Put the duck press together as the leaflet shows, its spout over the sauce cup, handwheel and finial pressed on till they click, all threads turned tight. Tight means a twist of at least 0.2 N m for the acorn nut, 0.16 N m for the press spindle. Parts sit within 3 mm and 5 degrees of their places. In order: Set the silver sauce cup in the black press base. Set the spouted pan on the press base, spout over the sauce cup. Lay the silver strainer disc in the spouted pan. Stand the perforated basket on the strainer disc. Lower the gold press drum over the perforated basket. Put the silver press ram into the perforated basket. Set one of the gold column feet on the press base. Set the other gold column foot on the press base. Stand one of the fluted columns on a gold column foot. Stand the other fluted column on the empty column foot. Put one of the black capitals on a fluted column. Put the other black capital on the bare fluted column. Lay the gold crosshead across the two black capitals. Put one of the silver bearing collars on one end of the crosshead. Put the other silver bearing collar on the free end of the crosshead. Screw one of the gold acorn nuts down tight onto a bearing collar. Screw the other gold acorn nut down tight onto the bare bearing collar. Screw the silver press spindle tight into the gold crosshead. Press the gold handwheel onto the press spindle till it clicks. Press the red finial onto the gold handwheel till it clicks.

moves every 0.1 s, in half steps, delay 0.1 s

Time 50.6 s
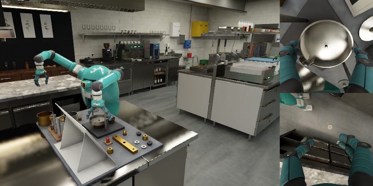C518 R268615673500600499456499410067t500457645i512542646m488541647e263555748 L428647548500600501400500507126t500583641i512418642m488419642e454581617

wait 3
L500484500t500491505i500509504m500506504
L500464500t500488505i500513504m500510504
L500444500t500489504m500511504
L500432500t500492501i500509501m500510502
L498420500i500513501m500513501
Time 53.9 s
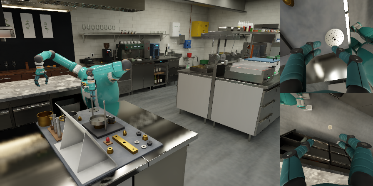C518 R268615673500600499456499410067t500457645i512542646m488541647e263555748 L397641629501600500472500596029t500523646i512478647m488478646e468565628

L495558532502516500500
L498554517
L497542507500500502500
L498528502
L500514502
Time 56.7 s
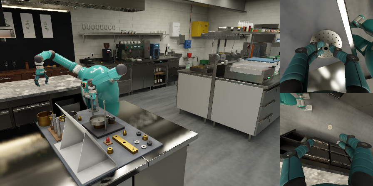C518 R268615673500600499456499410067t500457645i512542646m488541647e263555748 L396663636501600501481499598012t500516646i512486646m488488647e461572622

Lt500490497i500508498m500504498
Lt500487495i500510497m500506497
Lm500507497
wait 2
L500486500m500507497
L502472498i500510496
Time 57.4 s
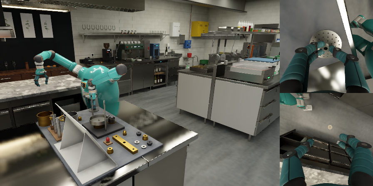C518 R268615673500600499456499410067t500457645i512542646m488541647e263555748 L396662636502600501481499598009t500514645i512488646m488488646e462572622

L511456487500492500500t500488495m500508497
L524446472500482500500t500487495i500511496
L539442456500472500500t500486494i500512495m500510496
L550442442500466500500i500513495
L555446432500464500500
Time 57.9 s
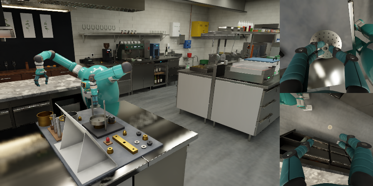C518 R268615673500600499456499410067t500457645i512542646m488541647e263555748 L404648627501600501463499593008t500513645i512488646m488488646e475569630

L552448429500464500500e551498536
L551452427500464498500e535494529
L551454425500464498500
L548458422498462498500
L548460420498462500500
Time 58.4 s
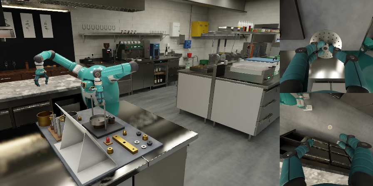C518 R268615673500600499456499410067t500457645i512542646m488541647e263555748 L418635607501600501433500574008t500513645i512488646m488488646e485569637

L545462416500462500500
L540466415500460498500
L536470412498458498500
L533472409498458498500
L528478406500458498500e459490474
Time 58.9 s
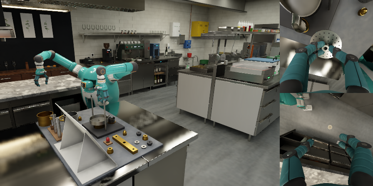C518 R268615673499600499456499410067t500457645i512542646m488541647e263555748 L430627583501600502410500544008t500513645i512488646m488488646e482569635

L519486403500456500500
L509494402498456500500
L501508403498460498500
L487526407498474498500
L475540417498486498500
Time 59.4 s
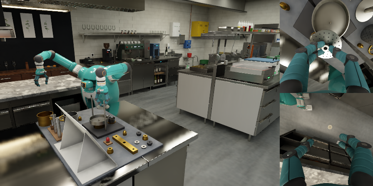C518 R268615673499600499456499410067t500457645i512542646m488541647e263555748 L432628557500600502400500509008t500513645i512488646m488488646e464571623

L472550441
L478554464
L486546483
L495534495
L498518500
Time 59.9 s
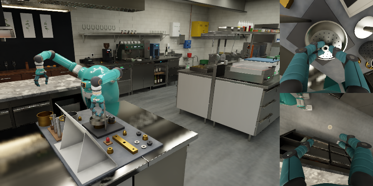C518 R268615673499600499456499410067t500457645i512542646m488541647e263555748 L427640548501600501400501507008t500513645i512488646m488488646e453579617

hold
hold
Li500514494m500509496
hold
L500500500497500497500
L498504502497500495500
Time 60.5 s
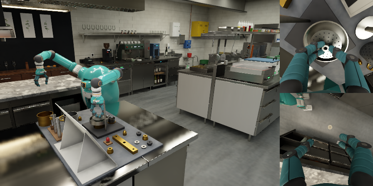C518 R268615673500600499456499410067t500457645i512542646m488541647e263555748 L427641548502600500400502507008t500513645i512488646m488489646e453579617

L498506502497500495500
L498504500
L500506500500500500500
L500508500
L500508500
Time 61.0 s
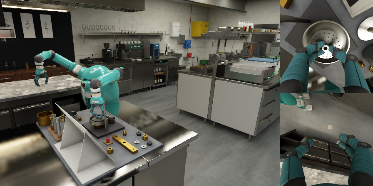C518 R268615673500600499456499410067t500457645i512542646m488541647e263555748 L427644548504600499400504507008t500513645i512488646m488489646e454580617

L500508500
L500508500
L500508500
L500506500
L500506502
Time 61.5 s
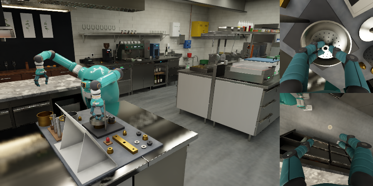C518 R268615673500600499456499410067t500457645i512542646m488541647e263555748 L427646548504600499400504507008t500513645i512488646m488489646e454581617

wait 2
L500500500t500490496i500511495m500507497
Lt500497499i500504499m500502499
Lt500501500i500499500m500499500
Lt500502500i500498500m500498500
Lt500503500i500497500m500497500
Lt500504500i500496500m500496500
Lt500510500i500490500m500491500
Lt500511500i500492500
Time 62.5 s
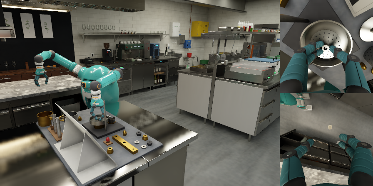C518 R268615673500600499456499410067t500457645i512542646m488541647e263555748 L427647548504600499400504507018t500518645i512483647m488483646e454581617

Lt500510500
Lt500507500i500498500
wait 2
Lt500500501
Lt500499501
Lt500498501
L500498500t500505500i500493499m500493500
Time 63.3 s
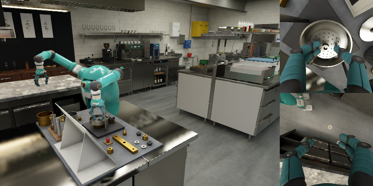C518 R268615673500600499456499410067t500457645i512542646m488541647e263555748 L427646548504600499400504507034t500528646i512477647m488477646e454581617

L500486500t500515500i500485500m500485501
L502470500t500524499i500478500m500478500
L508452500500506500500t500525499i500474500m500474500e497476507
L519442504500514500500t500524500i500472500m500472500
L529438510500524502500t500519500i500477500m500477500
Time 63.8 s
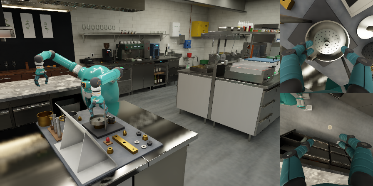C518 R268615673500600499456499410067t500457645i512542646m488541647e263555748 L429637548504600499401504512090t500556646i512449647m488449647e454576618

L537444518502534502500
L527454531502540502500i500494499
L511466541502542502500i500498499m500498499
L487482552502540502500
L468496558502536502500
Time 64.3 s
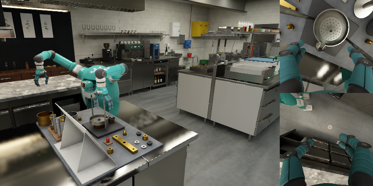C518 R268615673500600499456499410067t500457645i512542646m488541647e263555748 L433626557502600500411502546116t500567646i512435647m488435647e466571624

L456506559502532500500
L449512556502526500500
L447516555502518502500t500499500e506490507
L447520555502514502500
L447518555502510502500
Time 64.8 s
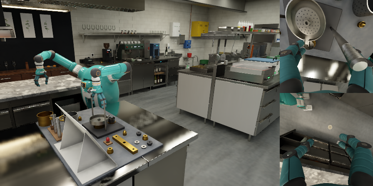C518 R268615673500600499456499410067t500457645i512542646m488541647e263555748 L420629573501600500424501565115t500567645i512434646m488435646e470568627

L449518555
L458512548
L468508542500500500500
L481504533
L489502525
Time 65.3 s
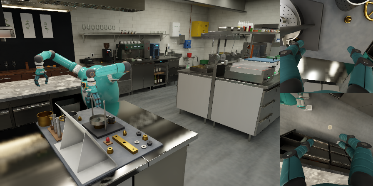C518 R268615673500600499456499410067t500457645i512542646m488541647e263555748 L409632585501600501425501566115t500567645i512434646m488435646e469568627

L495500513
hold
hold
hold
B504498496
B515493486
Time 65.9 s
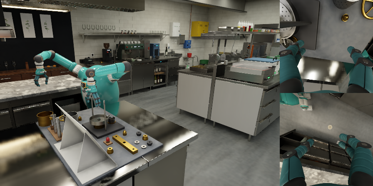C518 R267615674499600499455499411067t500457645i512542646m488541647e262555748 L408632587501600501425500567115t500567645i512434646m488435646e469568627

B529487473
B539482463
B541481462
B534484469
B520491482
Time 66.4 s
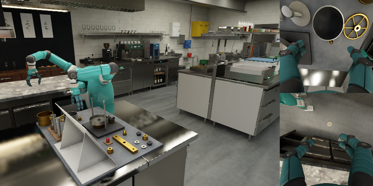C518 R243616675500600500444500417067t500457645i512542646m488541647e249555750 L371633571502600501434500575115t500567645i512434646m488435646e440568606

hold
hold
hold
hold
hold
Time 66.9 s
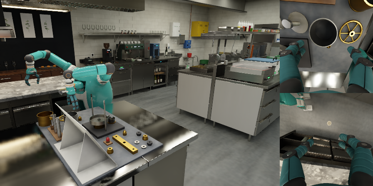C518 R244615677499600499444499417067t500457645i512542646m488541647e249555751 L373632572501600501434500575115t500567645i512434646m488435646e438568605

hold
hold
hold
hold
hold
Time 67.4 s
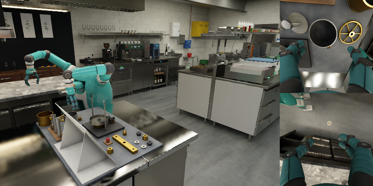C518 R244615676499600499444499417067t500457645i512542646m488541647e249555751 L372632572501600501434500576115t500567645i512434646m488435646e438568604

L495502487
L492504475
L492520473
L493534477
L495534487
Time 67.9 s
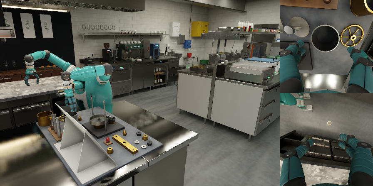C518 R244615676499600499444499417067t500457645i512542646m488541647e249555751 L370637567501600501435500576115t500567645i512434646m488435646e434570602

L499526496
L500514500
hold
hold
L500508500
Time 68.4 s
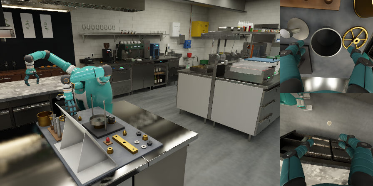C518 R244615676499600499444499417067t500457645i512542646m488541647e249555751 L370640566501600501434500576115t500567645i512434646m488435646e434571602

R500500500 L500514500
L500522502
L500526500
L502528500
L502524500
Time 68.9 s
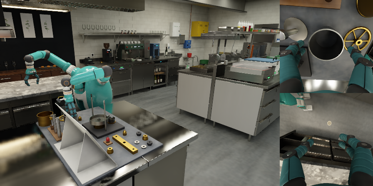C518 R244615676499600499444499417067t500457645i512542646m488541647e249555751 L371647566502600501434500576115t500567645i512434646m488435646e434573601

L500518500
L498514500
hold
L500502500
hold
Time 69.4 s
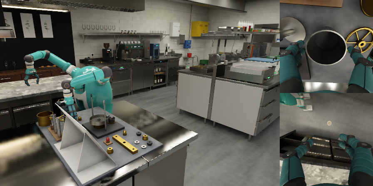C518 R244615676499600499444499417067t500457645i512542646m488541647e249555751 L370649566501600501434500576115t500567645i512434646m488435646e434574600

hold
Lt500495500i500505500m500506500
hold
Li500505500
Lt500498500i500505500m500506500
Lt500498500i500505500m500506500
Lt500498500i500506500m500506500
Lt500497500i500506500m500506500
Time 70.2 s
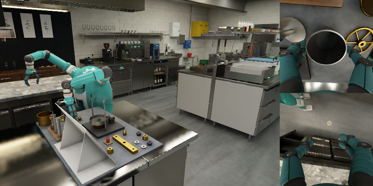C518 R244615676499600499444499417067t500457645i512542646m488541647e249555751 L370649566501600501434500576100t500561646i512443646m488444646e434574600

Lt500497500i500506500m500501500
Lt500496500i500506500
Lt500498500i500501500
Lt500491501i500509501m500510501
Lt500479500i500517500m500519500
Lt500470499i500525499m500526499
hold
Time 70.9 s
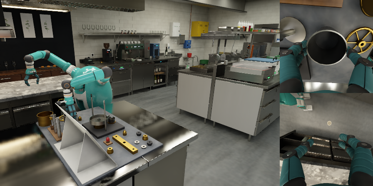C518 R244615676499600499444499417067t500457645i512542646m488541647e249555751 L371649566501600501434500576091t500556646i512448646m488448646e434574600

Lt500469497i500526498m500526498
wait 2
Lt500469498
hold
L500494500
L500480500
L500460500
L500442502e505476511
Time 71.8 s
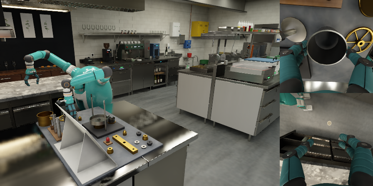C518 R244615676499600499444499417067t500457645i512542646m488541647e249555751 L370645566501600501435500576091t500556645i512448646m488448646e434573601

L511428493500496500500e509472514
L531422481500492500500e518478515
L550430468500488500500e526486515
L567442458500486500500e530490516
L578456456500484500500e532494515
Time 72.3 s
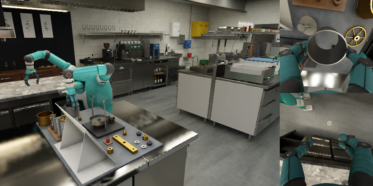C518 R244615676499600499444499417067t500457645i512542646m488541647e249555751 L380626560501600500429500570091t500556645i512448646m488448646e440568605

L584468455500484500500
L585474456500484500500
L587482458500484498500
L590486461500482498500
L593490467500480500500
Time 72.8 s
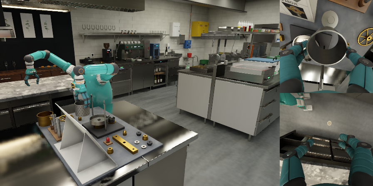C518 R244615676499600499444499417067t500457645i512542646m488541647e249555751 L404620549501600501418500558091t500556645i512448646m488448646e448569608

L593498475500476500500
L593506485500474498500
L580518499500474498500
L556532510500476500500
L530536514500482500500
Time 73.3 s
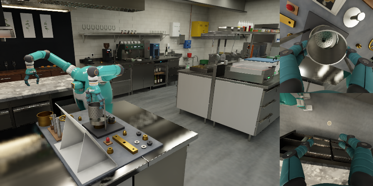C518 R244615676499600499444499417067t500457645i512542646m488541647e249555751 L426624547501600501407500538091t500556645i512448646m488448646e458572613

L512532508500490498500
L503522503
L498510500500498500500
hold
L500498500
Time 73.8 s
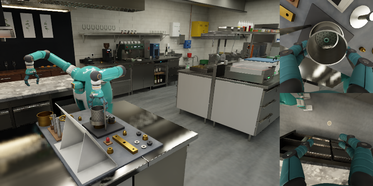C518 R244615676499600499444499417067t500457645i512542646m488541647e249555751 L427629548501600501405501533091t500556645i512448646m488448646e460574614

hold
L500500500
L502502502
L502504502
L502504502
L500506500
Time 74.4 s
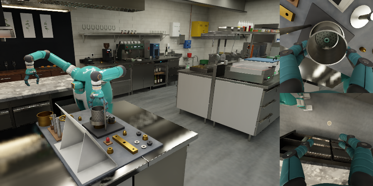C518 R244615676499600499444499417067t500457645i512542646m488541647e249555751 L428630548501600501406501533091t500556645i512448646m488448646e460574614

L500508500
L500508500
L500508500
L500506500
hold
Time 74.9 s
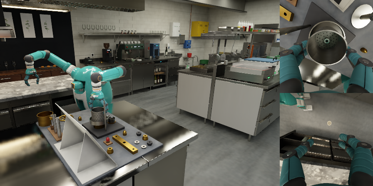C518 R244615676499600499444499417067t500457645i512542646m488541647e249555751 L428632548501600501406501533091t500556645i512448646m488448646e460574614

hold
hold
L498498500
L496498501
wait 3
L500500500t500484500i500513500m500513500
Lt500499500i500500501m500500501
Lt500502500i500499500m500499500
Lt500502500i500497500m500497500
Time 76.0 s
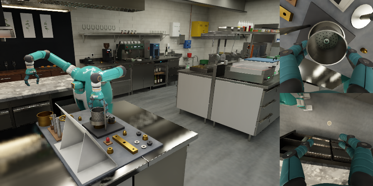C518 R244615676499600499444499417067t500457645i512542646m488541647e249555751 L428632548501600501406501533096t500559645i512446646m488445647e460574614

Lt500503500i500497500m500497500
Lt500507500i500492500m500493500
Lt500513500i500485500m500485500
Lt500512500i500485500m500486500
Li500490500
Li500497500
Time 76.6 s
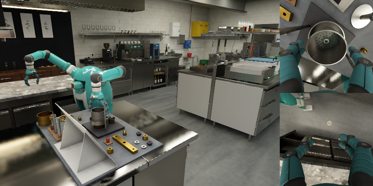C518 R244615676499600499444499417067t500457645i512542646m488541647e249555751 L428632548501600501406501533126t500572645i512429647m488429647e460574614

hold
hold
hold
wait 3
L500488500
L500470500
